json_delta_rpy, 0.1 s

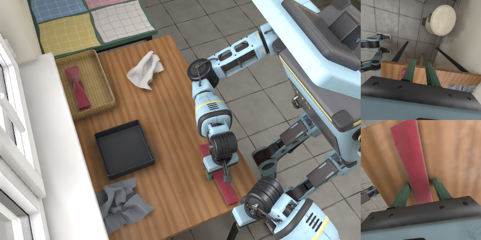R 434 2 15, -1 0 -100, 100 -1 -1, 60. L 467 228 134, 8 0 -100, 100 -1 8, 26. Base. Camera 771 449 1148, -22 -52 -83, -92 39 0

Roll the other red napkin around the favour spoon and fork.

{}
